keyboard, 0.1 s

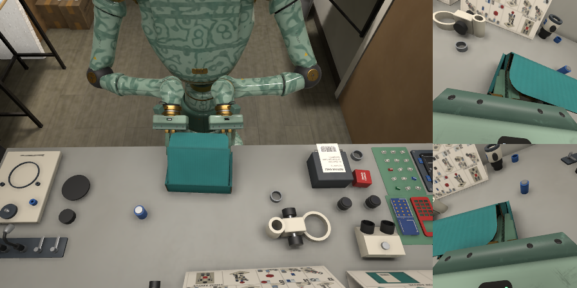R -157 785 453, -2 54 -84, -100 5 6, 2. L 33 787 456, 4 54 -84, -99 -8 -10, 3. Base. Camera 1683, 0 85 52, 100 0 0

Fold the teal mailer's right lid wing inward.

R> z2 L> z2
